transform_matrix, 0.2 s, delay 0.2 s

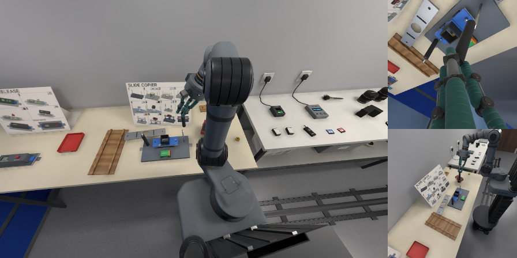R 475 106 280, 10 45 -89, -15 -87 -47, 22. Base. Head -13 54. Camera 11 152 760, 58 -14 -80, -23 -97 0
matrix: 0.984 -0.147 0.100 0.475 -0.177 -0.873 0.455 0.106 0.021 -0.465 -0.885 0.280; gripper: 0.022
base: 0.000 0.000 0.000
head: -0.233 0.935

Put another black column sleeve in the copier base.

matrix: 0.990 -0.120 0.078 0.467 -0.142 -0.873 0.467 0.113 0.012 -0.473 -0.881 0.280; gripper: 0.014
